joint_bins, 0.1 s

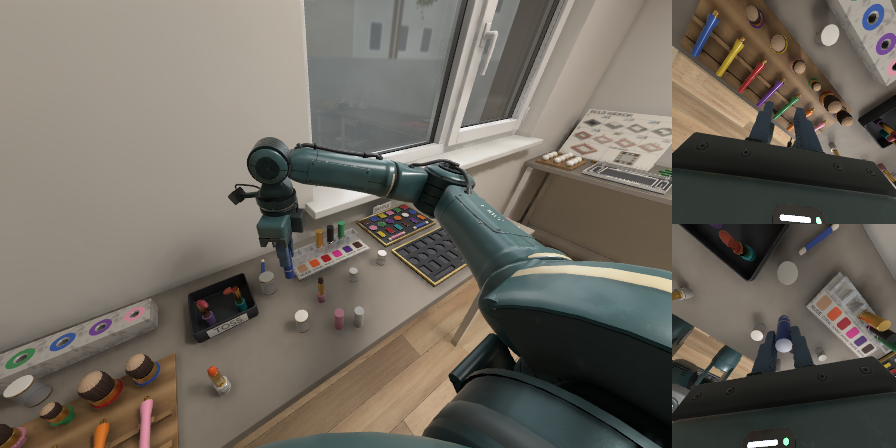R joints 86 38 -76 102 89 -102 10, 454 -151 143, 0 0 -100, 80 -60 0, 20. L joints 110 70 -100 118 -80 94 -101, 385 302 162, 1 0 -100, 51 -86 1, 30. Torso joints 329. Base. Camera 103 -48 474, 69 -45 -57, -54 -84 0

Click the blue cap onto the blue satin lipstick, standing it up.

128 126 128 114 127 128 87 1 128 128 128 128 128 128 128 69 128 128 128 128
